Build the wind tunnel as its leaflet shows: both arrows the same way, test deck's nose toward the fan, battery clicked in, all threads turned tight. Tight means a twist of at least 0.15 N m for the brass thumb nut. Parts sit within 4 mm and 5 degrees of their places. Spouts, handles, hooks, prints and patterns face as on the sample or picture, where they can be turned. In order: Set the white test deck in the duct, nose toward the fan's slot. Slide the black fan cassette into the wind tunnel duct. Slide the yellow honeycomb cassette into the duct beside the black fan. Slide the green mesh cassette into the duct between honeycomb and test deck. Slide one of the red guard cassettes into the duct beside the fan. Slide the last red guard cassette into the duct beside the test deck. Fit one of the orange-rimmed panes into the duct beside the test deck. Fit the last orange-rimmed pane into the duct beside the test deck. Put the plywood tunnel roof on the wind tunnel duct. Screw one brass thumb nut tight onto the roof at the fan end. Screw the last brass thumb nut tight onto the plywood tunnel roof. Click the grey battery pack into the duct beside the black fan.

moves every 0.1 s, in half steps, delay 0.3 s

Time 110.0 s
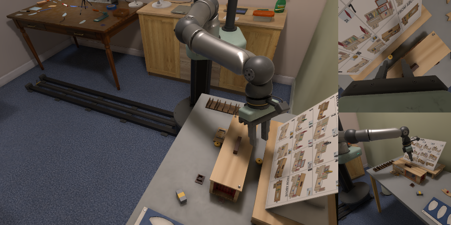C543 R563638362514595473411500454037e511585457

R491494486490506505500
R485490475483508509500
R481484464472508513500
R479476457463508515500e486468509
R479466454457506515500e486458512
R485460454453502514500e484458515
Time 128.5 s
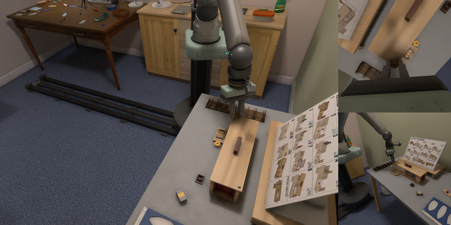C543 R554647400504598483403500478021e537530477

hold
hold
R499498501500504500500
R499496501500510500500
R499496501500516500500
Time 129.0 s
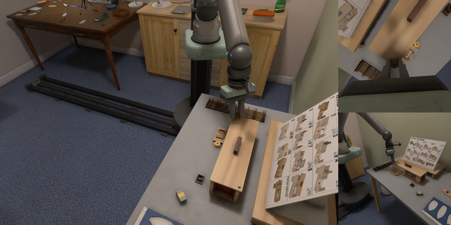C543 R554647400505598483405500470021e535530477

R499496501500518500500
hold
hold
hold
R500500500500500500500
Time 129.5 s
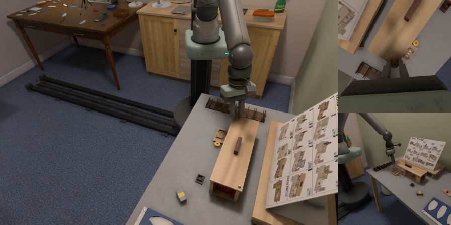C543 R554647400504598483403500477021e537530477

hold
hold
hold
R500500500500500500514
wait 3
R499494501
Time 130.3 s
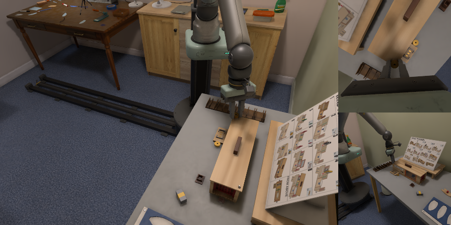C543 R554647400504598482402500478033e537530477

R497476500500504500500
R490466496501508499500
R480472490500518497500
R469486483497528494500
R468490482497532492500
R466492480498534493497
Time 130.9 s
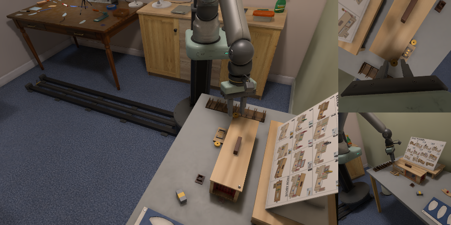C543 R553642399504598483402500481035e537528479

R471494482497534494500
R472496483494534495500
R468494482494534495500
R468496479497532494500
R469506478496530496500
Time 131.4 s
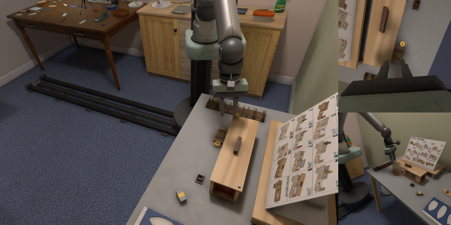C543 R544639394504598479401506511032e535528479

R473522479496524496500
R483536480497512497500
R491544483
R498534490
R500520494
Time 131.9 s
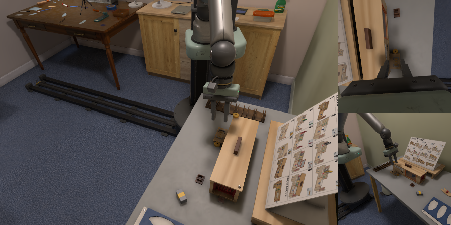C543 R536641389502597474409512539032e535530477

hold
hold
hold
hold
hold
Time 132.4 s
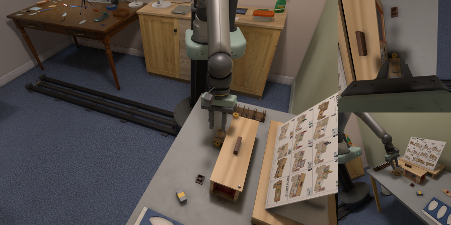C543 R535648386502596473409513540032e534535472

R501518496
R502536489
R501548484500498503500
R501552484
R502548486
R502538489
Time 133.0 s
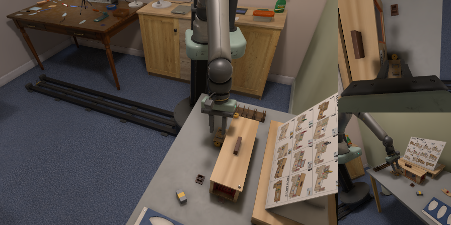C543 R535653384501596474409512540032e534538470

R501528493
R500522494
R500512497
hold
hold
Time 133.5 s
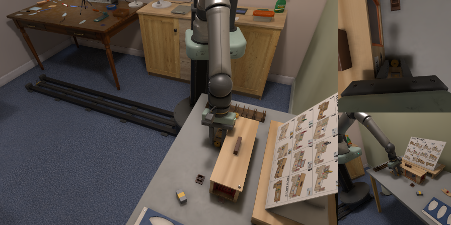C543 R535664381501596474409511539032e535547464

R500500500500500500488
hold
hold
hold
hold
hold
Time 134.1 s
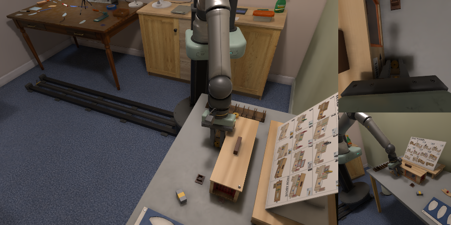C543 R536665381501596473409511539022e535548464

R497498497501494501500
R494496497500486503500
R491496498502478504500
R490496496503474506500
R490498493502470507500
R493498493499468507500
R491498492499468507500
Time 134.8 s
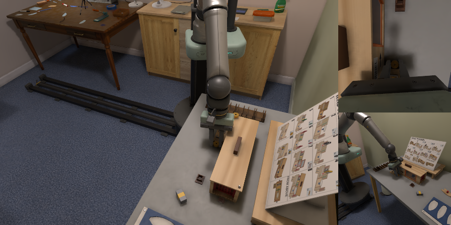C543 R534665381501597475404508527022e533548464

R491500492502468507500
R493502493500472506500
R493502493499478504500
R494502495500486503500
R496504496500492503512
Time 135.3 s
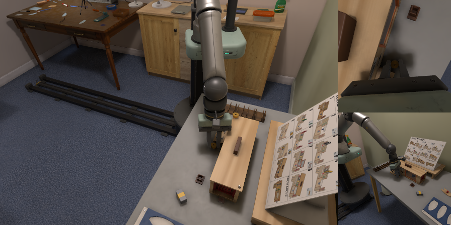C543 R532665379502597476400502497022e528551463

R499504499
hold
hold
R501500501499500499500
R500500503491500498500
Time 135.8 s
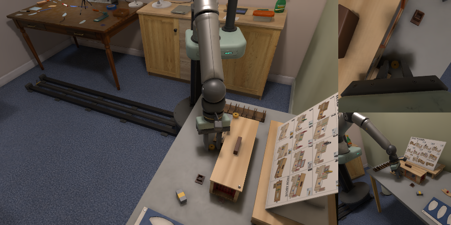C543 R530665378502597476401499487034e526552463

R499498504481500497500
R500498500473500497500
R501498496466500496500
R500498494464500495500
R500498497464500495500
R503500497466500496500
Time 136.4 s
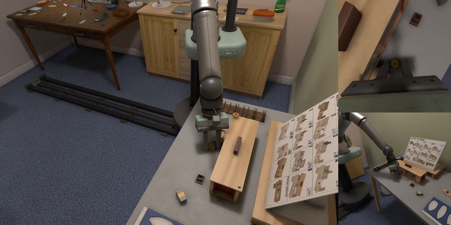C543 R531665378504593464401500487034e524549465

R500500497469500496500
R499500499476500497500
R499500499486500498500
R503500500493500499500
hold
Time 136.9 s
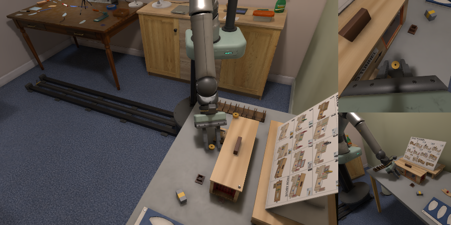C543 R531665377508576435401500487034e521547467

R500500500
R499500499500500500486
hold
hold
hold
